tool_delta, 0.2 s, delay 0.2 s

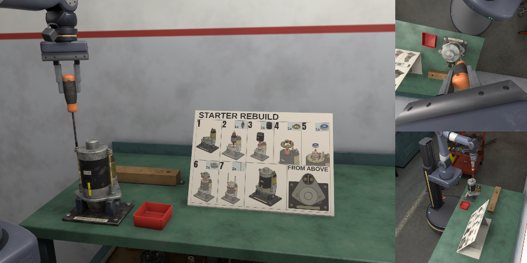R -342 126 900, 0 100 0, -96 0 -27, 31. Camera 495, -1 27 96, 100 2 0

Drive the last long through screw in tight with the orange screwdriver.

R499503504500500611491
